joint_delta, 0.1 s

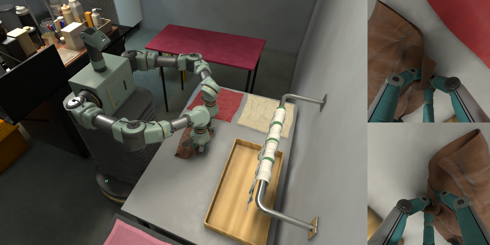R joints 100 15 -103 71 -109 100 81, 586 -73 815, 0 0 -100, -55 84 0, 10, tips 0 -1 147, 10 10 148, -22 12 143. L joints 90 22 -84 80 -131 118 89, 568 104 816, 0 0 -100, 34 94 0, 12, tips 0 -1 146, 11 -9 147, -23 -14 144. Torso joints 198. Base. Camera 839 -732 1769, -31 61 -73, 91 41 -4

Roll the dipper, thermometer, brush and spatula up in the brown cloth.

R518514505537503512518506t500513493i481486488m501499500 L515507503527506517512503t500489493i481514489m500500500 B500500500
